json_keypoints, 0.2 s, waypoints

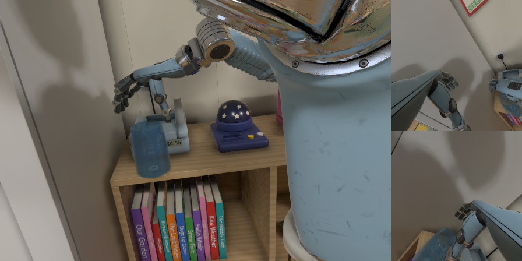R 510 -30 165, 16 6 -98, 93 34 18, 108, tips 16 23 126, 25 155 127, 7 155 127, -11 156 122, -28 156 103. L 419 107 430, 0 0 -100, -100 0 0, 108, tips 16 -23 126, 25 -155 127, 6 -155 127, -11 -156 122, -28 -156 103. Camera -1 348 343, 63 -69 -36, -76 -64 -9
{"right": {"points": [490.7, -36.7, 282.7, 451.2, -51.2, 153.3, 569.6, -8.1, 175.7], "thumb": [16.1, 22.8, 126.3], "index": [24.9, 155.2, 127.3], "middle": [6.5, 155.1, 127.3], "ring": [-11.4, 155.9, 122.4], "little": [-28.0, 155.9, 103.0]}, "left": {"points": [419.5, 106.8, 550.2, 355.4, 106.7, 430.2, 483.4, 106.7, 430.2], "thumb": [16.1, -22.9, 126.3], "index": [24.9, -155.2, 127.3], "middle": [6.5, -155.1, 127.3], "ring": [-11.3, -155.8, 122.4], "little": [-27.9, -155.7, 103.1]}}

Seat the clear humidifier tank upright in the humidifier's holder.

{"right": {"points": [490.9, -36.8, 260.4, 452.4, -50.8, 131.1, 569.1, -8.4, 153.3], "thumb": [16.1, 27.8, 126.3], "index": [24.9, 150.2, 127.3], "middle": [6.5, 150.1, 127.3], "ring": [-11.4, 150.8, 122.5], "little": [-28.0, 152.9, 105.0]}, "left": {"points": [419.4, 106.5, 550.1, 355.4, 106.4, 430.1, 483.4, 106.5, 430.1]}}
